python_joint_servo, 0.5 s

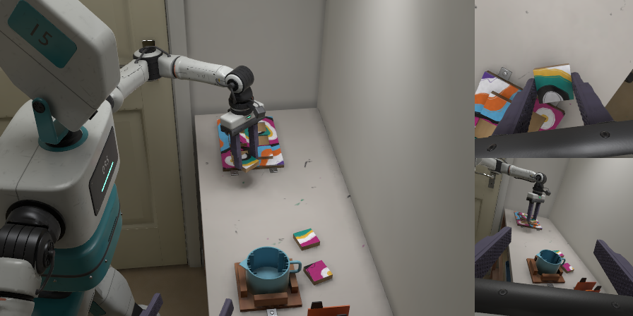R joints -6 57 32 102 -37 87 -74, 372 -305 310, 21 97 -7, 96 -19 21, 128. L joints 57 75 -53 107 -95 91 -13, 426 394 95, 7 -7 -100, -67 -74 0, 53. Torso joints 336. Base. Camera 514 -994 1192, -6 78 -62, 100 7 -1
right.servo_j([-0.103, 0.993, 0.557, 1.781, -0.645, 1.521, -1.297])
right.gripper.move(0.128)
left.servo_j([0.996, 1.313, -0.930, 1.867, -1.658, 1.591, -0.233])
left.gripper.move(0.053)
torso.move(0.336)
base.move(0.000, 0.000, 0.000)

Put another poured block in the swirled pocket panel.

left.servo_j([0.974, 1.374, -0.913, 1.807, -1.668, 1.558, 0.042])
left.gripper.move(0.043)
